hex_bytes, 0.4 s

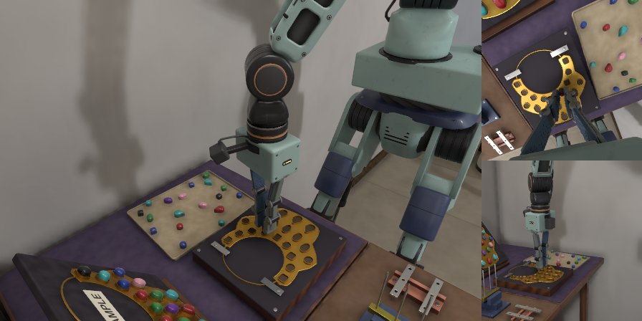R 34 431 466, 0 100 1, -59 0 80, 12. Base. Camera 494, -2 54 84, 100 3 0

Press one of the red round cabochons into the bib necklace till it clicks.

8027E480F800800800F12800800800
